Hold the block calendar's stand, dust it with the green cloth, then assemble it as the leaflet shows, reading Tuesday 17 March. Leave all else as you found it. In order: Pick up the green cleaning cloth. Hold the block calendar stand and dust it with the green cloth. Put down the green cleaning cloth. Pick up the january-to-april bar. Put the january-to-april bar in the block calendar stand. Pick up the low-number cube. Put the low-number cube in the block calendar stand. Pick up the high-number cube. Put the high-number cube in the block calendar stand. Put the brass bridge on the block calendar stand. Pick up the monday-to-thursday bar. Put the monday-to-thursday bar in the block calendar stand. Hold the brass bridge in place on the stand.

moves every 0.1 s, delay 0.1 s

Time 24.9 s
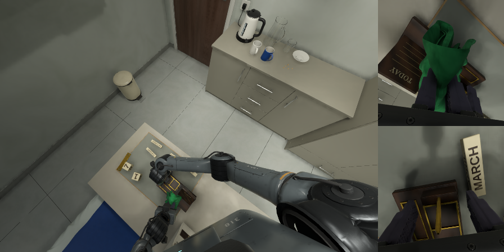C569 R466734252504600497562500578078e537638261 L479713215515596526403509521019e414624141

R497465510501502500500 L507483488505530500500
R496468518501505500500e501501499 L511484488505531500500
R493475532502509501500 L522490490504531500500
R491484544503513502500 L534497491503530501500
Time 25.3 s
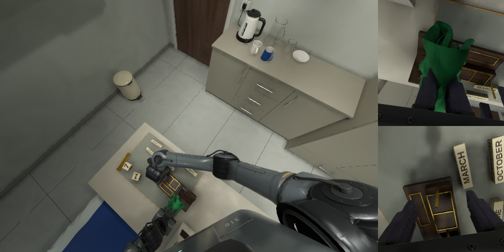C569 R465718257502600498566500575078e539638262 L484705209528593523426506567019e405618144

R491493554504515502500 L548503494502530502500e521530517
R490500556504516502500 L556508494501531503500
R489504557503516503500 L557509494501531504500
R489506557504516503500 L556508494501530504500
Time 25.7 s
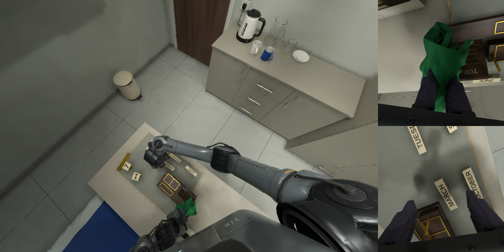C569 R461716277500600502580499560078e538635269 L502706207533594513458502591019e413628150

R489506556504516503500 L555508494501530503500
R489505551504515503500 L555509494501530503500
R492504539503511502500 L556509494500530504500
R495504527503507502500 L557509494500531504500
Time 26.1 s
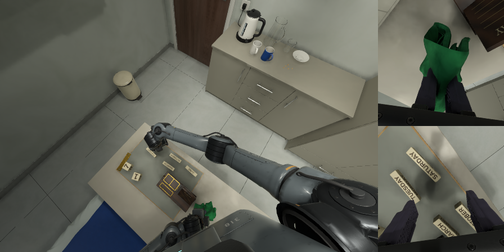C569 R456718301497600508592500539078e531626276 L527710204531595500502499600019e432643162

R498503513502504501500 L556509494500530503500
L550511495501527503500
L536518496501520502500
R499500500 L522527498500513501500
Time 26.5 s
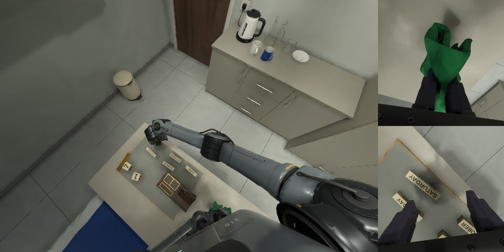C569 R455719309497599510595500533078e528623278 L551715202523597489545500590019e457650175

L509533498
L502536499500502500500
L498535500
L499531501
